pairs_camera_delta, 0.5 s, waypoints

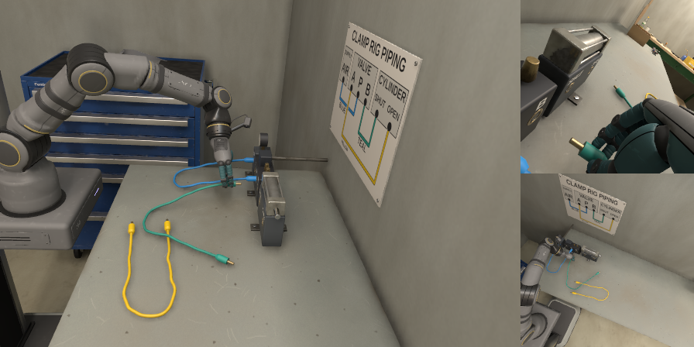R -82 22 997, 10 90 43, 2 43 -90, 9, tips 12 26 104, 20 48 106, 4 48 106. Base. Camera 571, 9 -87 -48

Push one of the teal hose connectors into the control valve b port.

position x=+10 y=+6 z=+3 rotation rx=+0.1 ry=+0.5 rz=-0.2 grip=-9 thumb thumb_x=+2 thumb_y=+13 thumb_z=-4 index index_x=-1 index_y=-7 index_z=-2 middle middle_x=+0 middle_y=-7 middle_z=-3 | base forward=+0 left=+0 turn_left=+0.0
